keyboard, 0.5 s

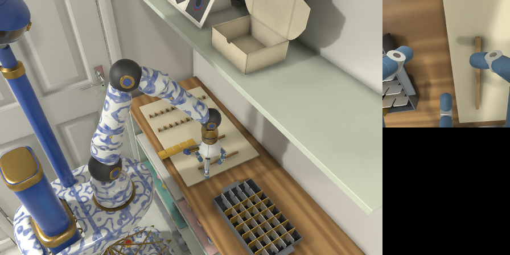R 55 1023 786, 0 100 -1, 18 1 98, 75, tips 0 -53 147, 34 20 143, -39 22 146. Base. Camera 1126, -1 72 70, 100 1 0

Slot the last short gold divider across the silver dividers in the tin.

> a56 w57 k1 e19 j1 x25 thumb 0 11 -3 index -5 -3 -4 middle 7 -4 -6
